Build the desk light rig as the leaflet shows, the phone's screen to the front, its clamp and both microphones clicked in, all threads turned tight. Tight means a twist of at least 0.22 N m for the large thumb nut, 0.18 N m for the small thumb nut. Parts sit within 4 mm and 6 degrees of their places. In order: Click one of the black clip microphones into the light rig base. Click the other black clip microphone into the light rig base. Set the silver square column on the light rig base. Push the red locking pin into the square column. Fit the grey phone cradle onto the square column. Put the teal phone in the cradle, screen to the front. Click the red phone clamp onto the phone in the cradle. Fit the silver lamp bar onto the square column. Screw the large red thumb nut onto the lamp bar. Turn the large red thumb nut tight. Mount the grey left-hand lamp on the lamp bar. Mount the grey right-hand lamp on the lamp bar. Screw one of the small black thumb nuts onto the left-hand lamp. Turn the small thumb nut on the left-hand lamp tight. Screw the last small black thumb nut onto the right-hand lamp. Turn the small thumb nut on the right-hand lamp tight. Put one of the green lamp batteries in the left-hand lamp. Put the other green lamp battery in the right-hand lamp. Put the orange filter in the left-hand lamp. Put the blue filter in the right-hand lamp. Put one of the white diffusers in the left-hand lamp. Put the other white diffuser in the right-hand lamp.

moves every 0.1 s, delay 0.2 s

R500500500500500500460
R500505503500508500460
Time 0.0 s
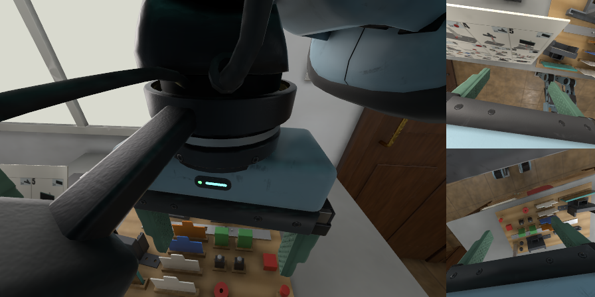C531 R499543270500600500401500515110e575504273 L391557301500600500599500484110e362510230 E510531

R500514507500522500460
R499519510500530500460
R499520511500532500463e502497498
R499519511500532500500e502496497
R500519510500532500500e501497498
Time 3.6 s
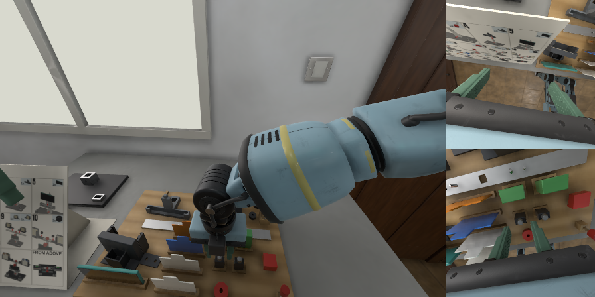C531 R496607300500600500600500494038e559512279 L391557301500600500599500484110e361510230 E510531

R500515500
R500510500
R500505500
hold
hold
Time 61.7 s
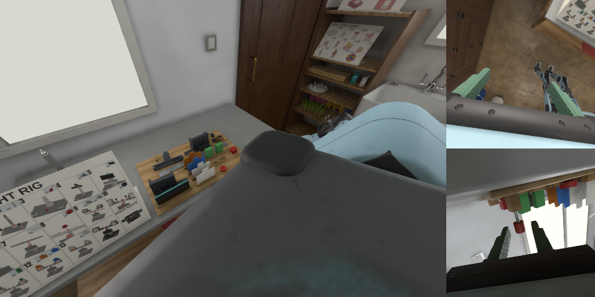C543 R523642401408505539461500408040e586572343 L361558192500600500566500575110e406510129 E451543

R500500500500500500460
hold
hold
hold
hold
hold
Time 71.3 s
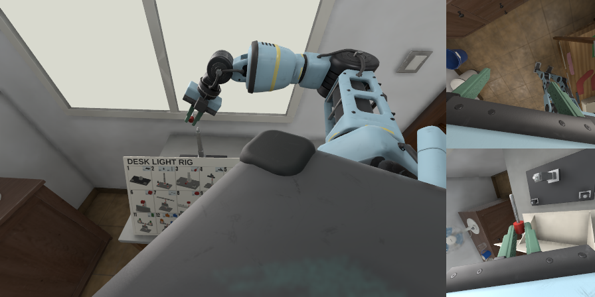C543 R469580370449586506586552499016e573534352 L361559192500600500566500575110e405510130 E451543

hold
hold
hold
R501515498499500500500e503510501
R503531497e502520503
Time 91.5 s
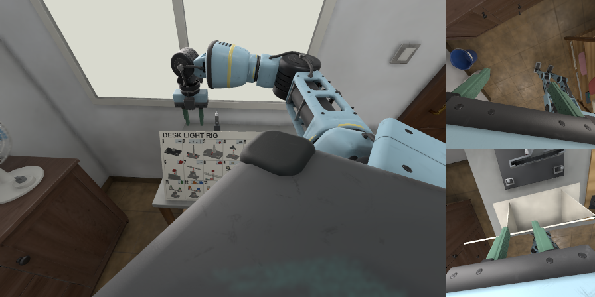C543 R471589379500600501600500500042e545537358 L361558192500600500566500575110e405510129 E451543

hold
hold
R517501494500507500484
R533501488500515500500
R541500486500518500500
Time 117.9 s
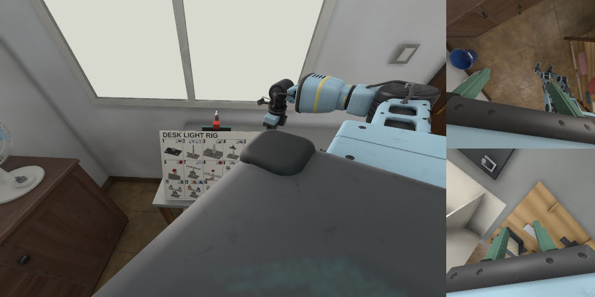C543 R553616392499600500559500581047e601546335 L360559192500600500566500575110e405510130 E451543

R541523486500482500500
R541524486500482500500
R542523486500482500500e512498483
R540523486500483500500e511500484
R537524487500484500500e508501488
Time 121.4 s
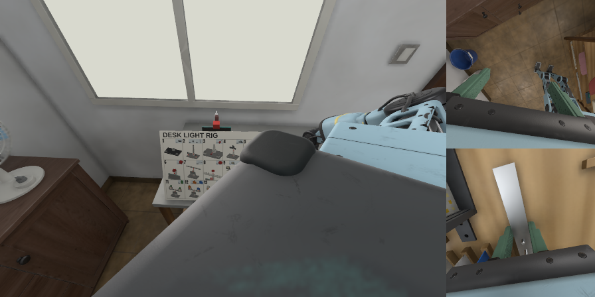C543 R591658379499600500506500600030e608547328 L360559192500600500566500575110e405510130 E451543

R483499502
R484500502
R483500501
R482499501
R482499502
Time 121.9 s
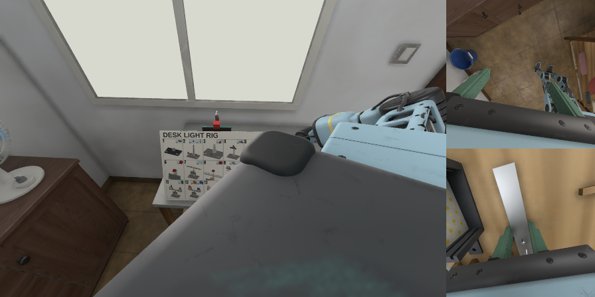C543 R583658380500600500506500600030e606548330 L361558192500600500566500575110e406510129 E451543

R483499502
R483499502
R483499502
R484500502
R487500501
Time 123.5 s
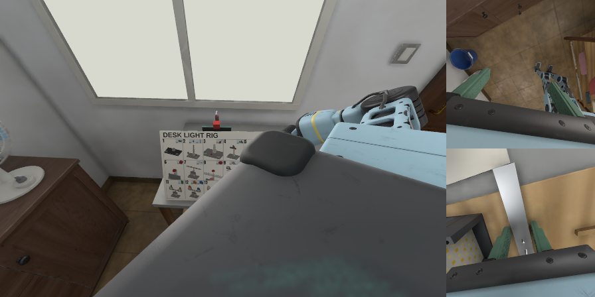C543 R566658381499600500506500600037e600550336 L361558192500600500566500575110e406510129 E451543

hold
R500484500
R503469500
R518473499e521495477
R534485498e519497478
R542492497
R541496497
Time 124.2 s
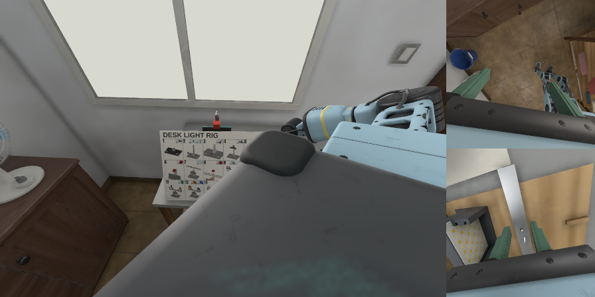C543 R569648381499600500505500600037e606548330 L361558192500600500566500575110e406510129 E451543

R532498498
R523498499500500499509
R515499500
R509499500
R505500500
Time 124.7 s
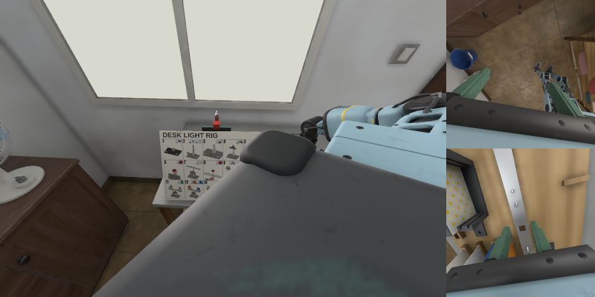C543 R588646380500600500505500600045e612546322 L361559192500600500566500575110e405510130 E451543

hold
hold
hold
R499512499
R499524498500499501500
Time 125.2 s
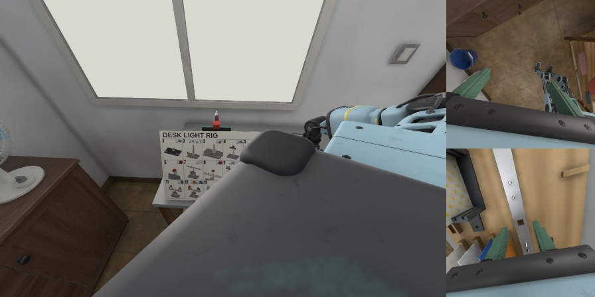C543 R591646380500600500505500600046e613546321 L361559192500600500566500575110e405510130 E451543

R500525499
R501520500e494507508
R500514500
R499508500
R501504500
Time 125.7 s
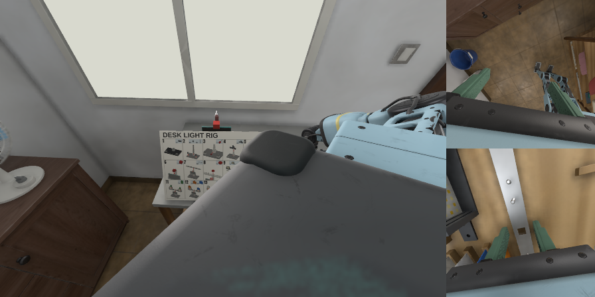C543 R590656380499600500505500600046e609548326 L361559192500600500566500575110e405510129 E451543

hold
R500501500500500500460
R500501500500500500460
R500501500500500500460
R500501500500500500469
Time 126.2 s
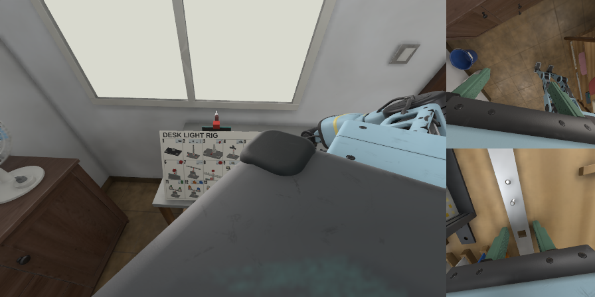C543 R590658380499600500505500600038e608549327 L360559192500600500566500575110e405510130 E451543

hold
hold
R499490500
R499478501
R500471501
R500469500
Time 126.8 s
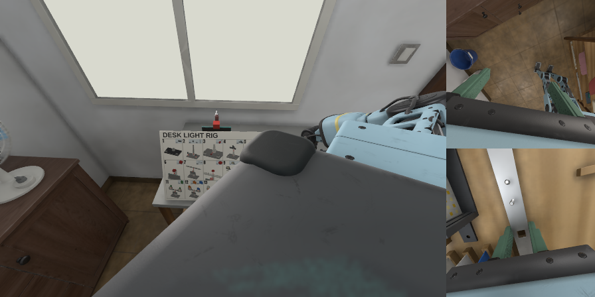C543 R590655380499600500505500600030e609548326 L361559192500600500566500575110e405510129 E451543

R500463500e512494481
R500457500e512494480
R500454500e510492481
R500453500e508492484
R500452500e507492486
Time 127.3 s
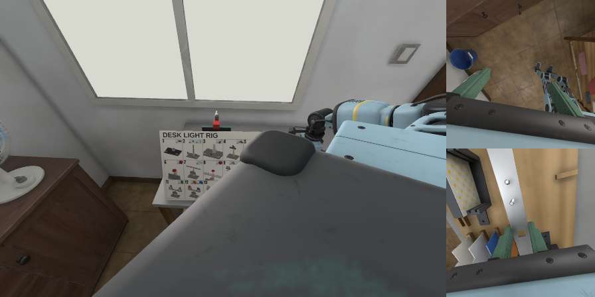C543 R590634380499600500505500600030e615544317 L361558192500600500566500575110e405510129 E451543

R499451501e505492488
R500452501500501500500e503493491
R499452501e502494493
R499452500e502494495
R500456500e501494498
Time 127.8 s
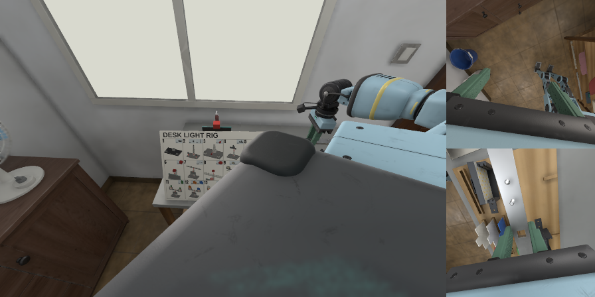C543 R591607380499600500505500600030e619540309 L361558192500600500566500575110e405510129 E451543

R500464500e500495500
R500474501e499497501
R500484501
R499490500
R500494500
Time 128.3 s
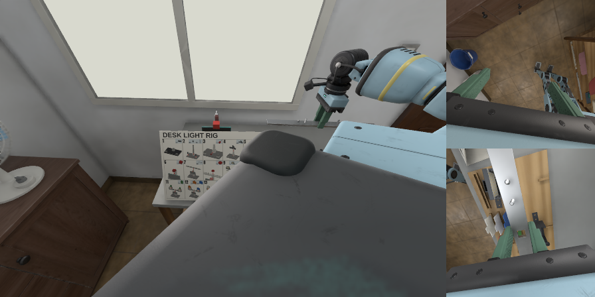C543 R590588380499600500505500600030e619537308 L361559192500600500566500575110e405510130 E451543

hold
hold
hold
B503500496
B512500485
B524501470
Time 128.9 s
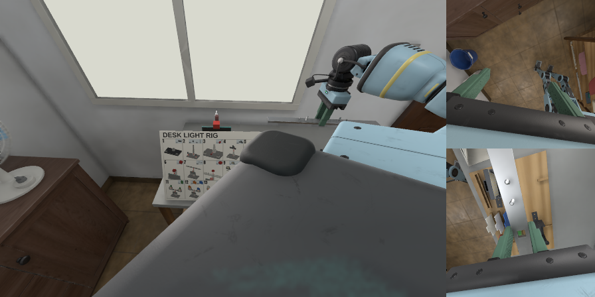C543 R590586380499600500505500600030e619537308 L361558192500600500566500575110e405510129 E451543

B535501455
B544500444
B550500436
B553500432
B553500432
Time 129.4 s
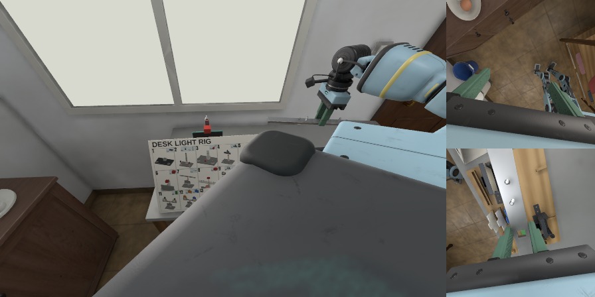C543 R590586380499600500505500600030e619537308 L361559192500600500566500575110e405510130 E451543

B549500438
B541500446
B532500458
R503499498 B521500473
B508500489
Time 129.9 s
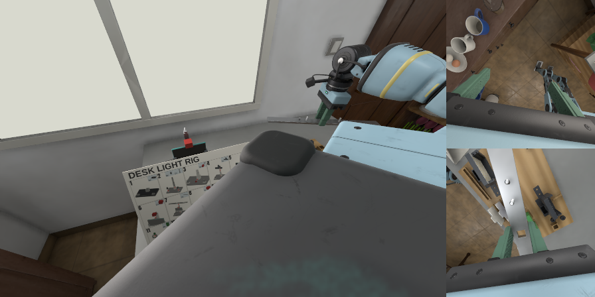C543 R591586380499600500505500600030e620537307 L361559192500600499566500575110e406510129 E451543

hold
hold
hold
hold
hold
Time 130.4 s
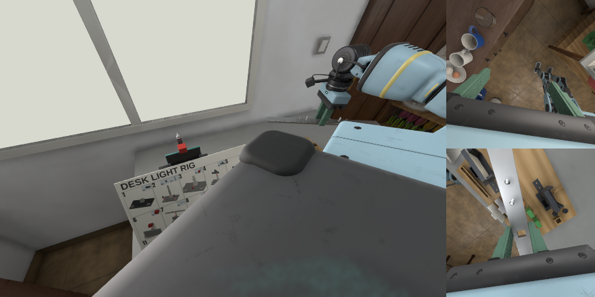C543 R590586380499600500505500600030e619537308 L361558192500600500566500575110e405510130 E451543

hold
hold
hold
Re499492499
Re498484498
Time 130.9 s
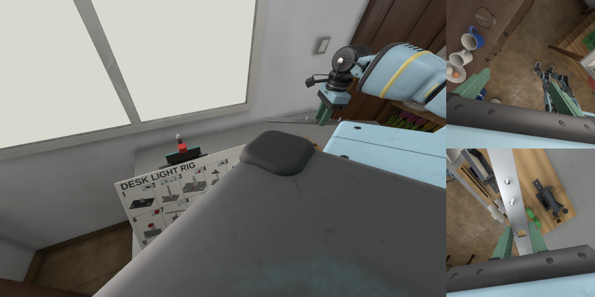C543 R590586380499600500505500600030e619537308 L361558192500600500566500575110e405510129 E451543

Re497480498
Re496479499
Re495479499
Re495480499
Re494480500
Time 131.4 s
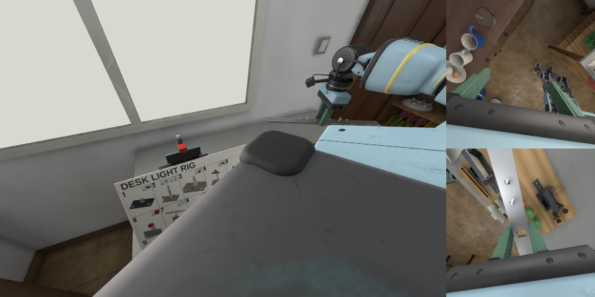C543 R590586380499600500505500600030e618529307 L361558192500600500566500575110e405510129 E451543

R500498500e493479500
Re492480500
hold
hold
hold
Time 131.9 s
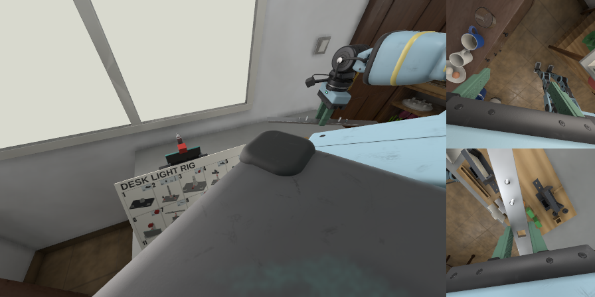C543 R590586380499600500505500600030e614518307 L361558192500600500566500575110e405510129 E451543

hold
hold
R483500498500498500500
R464502497500496500500
R454503497500495499500
R450503497500495500500
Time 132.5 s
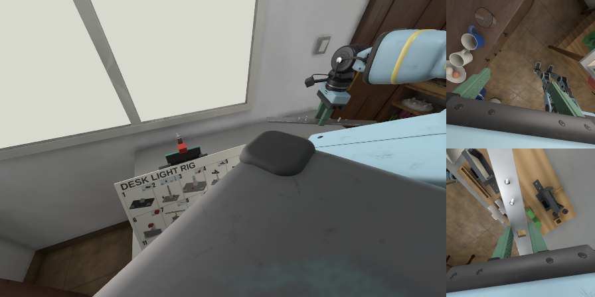C543 R587586380499600500504500600030e614517308 L361558192500600500566500575110e405510129 E451543

R449503497500495501500
R450503497500495500500
R450503496500495500500
R450504496500495501500
R449504496500495501500
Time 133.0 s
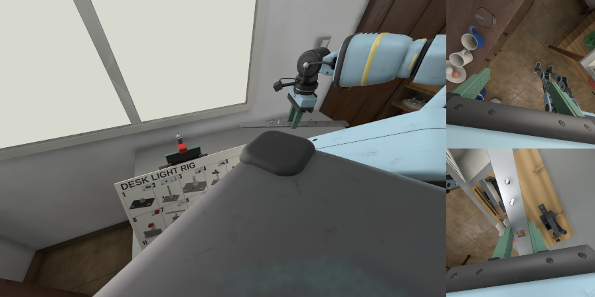C543 R561588378500600500495500600030e609519318 L361558192500600500566500575110e405510129 E451543

R449503497500495500500
R450503497500495500500
R450503497500495500500
R449503496500495500500
R449504496500495501500e458559530
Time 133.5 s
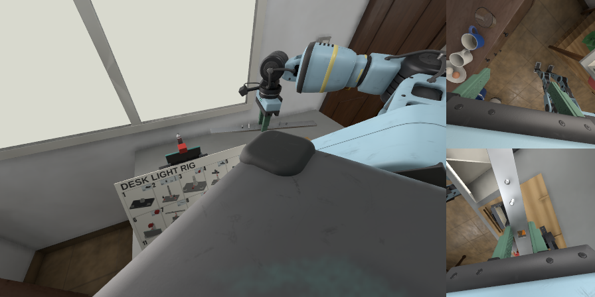C543 R533590375500600500486500599030e599533335 L361558192500600500566500575110e406510129 E451543

R450504497500495501500e454548524
R449503496500495500500e451532521
R449503496500495500500e453516518
R450503496500495500500e456504515
R450504496500495500500e458497512
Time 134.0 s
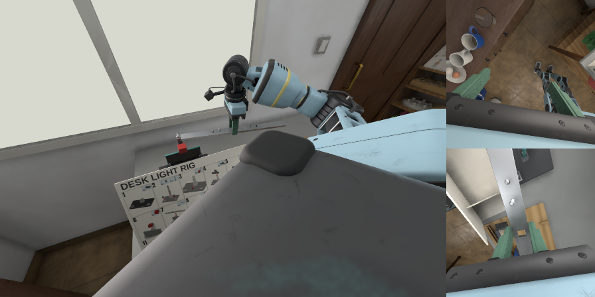C543 R505593373500600500476500597030e575561351 L361558192500600500566500575110e405510129 E451543

R450503496500495501500e459492510
R450504496500495501500e458491508
R451504497501495500500e456495505
R452502497501495500500
R455503496500495501500
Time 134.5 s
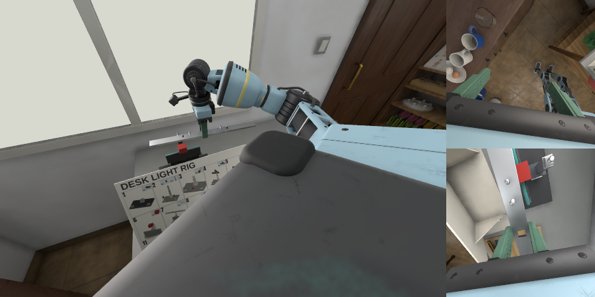C543 R477595371500600499467501594030e551559357 L361558192500600500566500575110e405510129 E451543

R465502497500496501500
R475502498
R484501499500499500500
R490500500500499500500
hold
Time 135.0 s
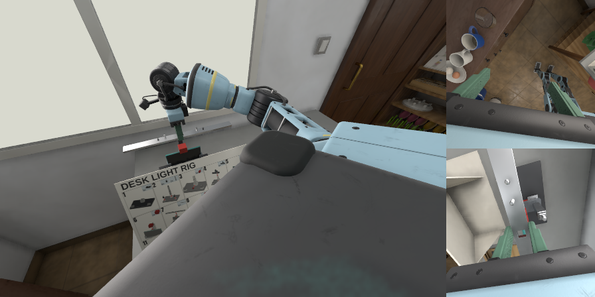C543 R456596369500600500460500592030e530559356 L361558192500600500566500575110e406510129 E451543

hold
hold
R500499499
R499500501
R498501508
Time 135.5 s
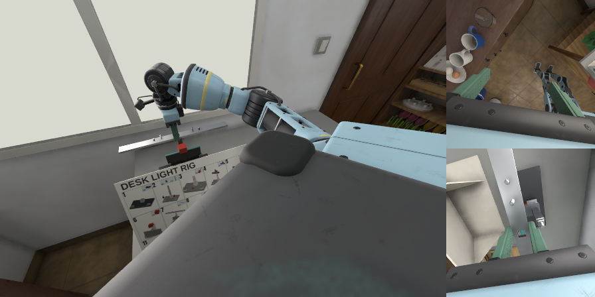C543 R453596369500600500459500591030e527559356 L361558192500600500566500575110e406510129 E451543

R496501515501499501500
R495501518
R495502517
R496505514
R497508510501501501500
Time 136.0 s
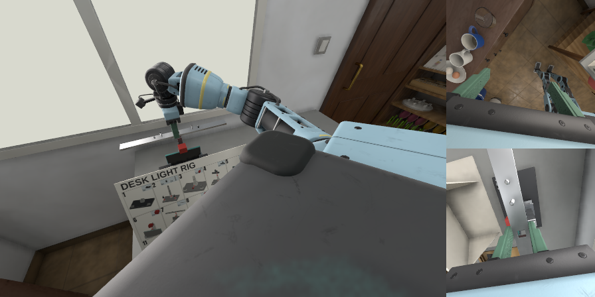C543 R451597374499600500459499591030e525559356 L361558192500600500566500575110e406510129 E451543

R498510505
R500511502501500500500
R500510500
R500506500
R500502500
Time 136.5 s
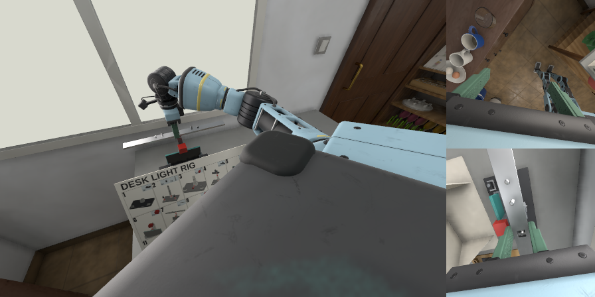C543 R450602379499600501459498591030e523560355 L361558192500600500566500575110e406510129 E451543

hold
hold
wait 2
R500501500
R500503500
hold
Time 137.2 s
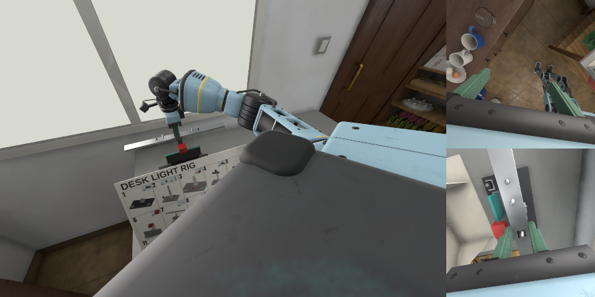C543 R450604379499600502459498591030e524561355 L361558192500600500566500575110e406510129 E451543

hold
R500501499500500500512
hold
R500501500
hold
hold
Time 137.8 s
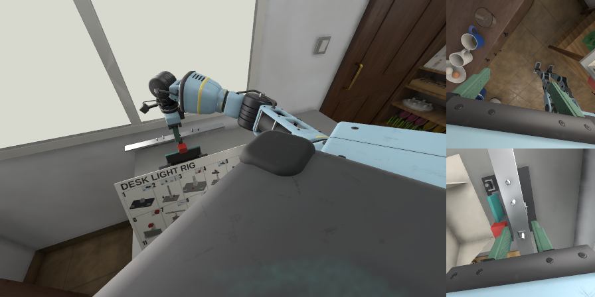C543 R450605379499600502459498591042e523561355 L361558192500600500566500575110e405510129 E451543

L500500500
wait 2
Re500495500
Re502488502
Re503484503
Re502484503
Re502482502
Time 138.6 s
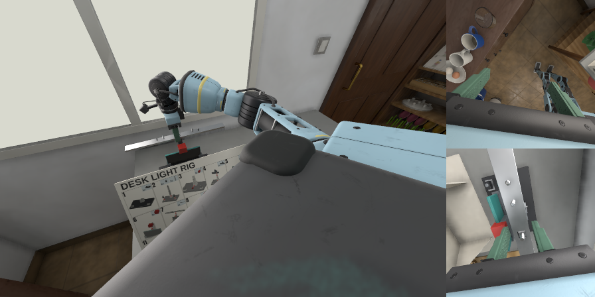C543 R449605379499600502459498591042e524559355 L360559192500600500566500575110e405510129 E451543

Re501482502
Re500483501
Re500483501
Re499482500
R500501500499500500500e498483499
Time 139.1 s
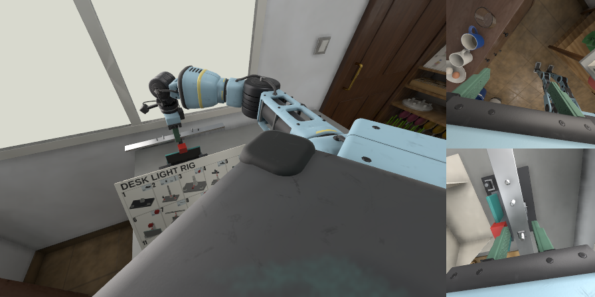C543 R450606379499600502459498591042e524550356 L361559192500600500566500575110e405510130 E451543

R500499500e498482499
Re498483498
Re498485498
hold
hold
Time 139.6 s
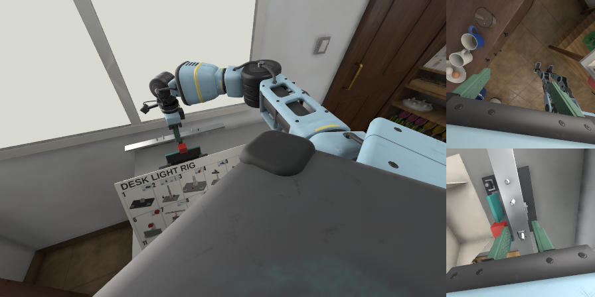C543 R450606379499600501459499591042e524540356 L361559192500600500566500575110e405510130 E451543

hold
hold
hold
R501482500
R506467500
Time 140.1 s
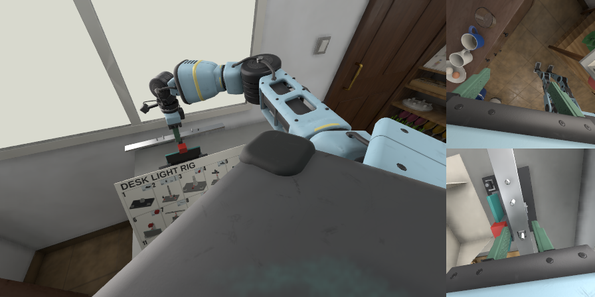C543 R450605379499600501459499591042e523538356 L361559192500600500566500575110e405510129 E451543

R523473497500499500500
R541490495500498500500
R550499495500498500500
R552503495499498500500e552500501
R552506494499498499500
